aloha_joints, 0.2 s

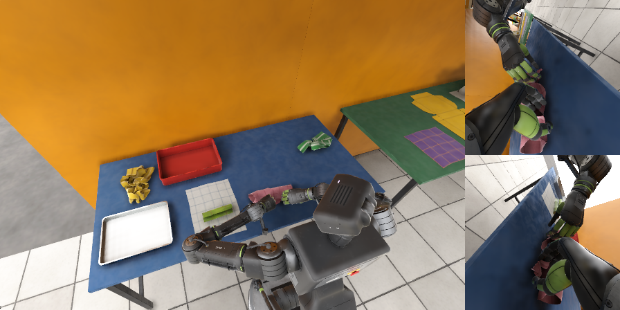R joints 29 47 -51 137 40 -61 -20, 363 -75 823, 47 0 -88, 12 99 7, 36, tips 15 21 124, 21 72 125, 4 72 125, -12 73 121, -26 77 109. L joints 53 54 -78 136 36 -49 -6, 373 69 824, 51 -2 -86, -8 99 -7, 36, tips 15 -21 124, 21 -73 126, 4 -72 125, -12 -73 121, -28 -75 109. Torso joints 353. Base. Camera -146 403 1909, 64 -19 -74, -31 -95 -2
[0.924, 0.935, -1.363, 2.366, 0.623, -0.847, -0.109, 0.38, 0.015, -0.021, 0.124, 0.021, -0.073, 0.126, 0.004, -0.072, 0.125, -0.012, -0.073, 0.121, -0.028, -0.075, 0.109, 0.508, 0.827, -0.897, 2.393, 0.704, -1.068, -0.341, 0.38, 0.015, 0.021, 0.124, 0.021, 0.072, 0.125, 0.004, 0.072, 0.125, -0.012, 0.073, 0.121, -0.026, 0.077, 0.109, 0.353, 0.000, 0.000, 0.000]

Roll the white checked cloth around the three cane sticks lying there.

[0.924, 0.934, -1.363, 2.366, 0.623, -0.848, -0.109, 0.38, 0.015, -0.020, 0.124, 0.021, -0.073, 0.125, 0.004, -0.072, 0.125, -0.013, -0.074, 0.122, -0.027, -0.075, 0.109, 0.508, 0.827, -0.897, 2.393, 0.704, -1.069, -0.342, 0.38, 0.015, 0.020, 0.124, 0.021, 0.073, 0.125, 0.005, 0.073, 0.125, -0.012, 0.073, 0.121, -0.028, 0.075, 0.109, 0.353, 0.000, 0.000, 0.000]
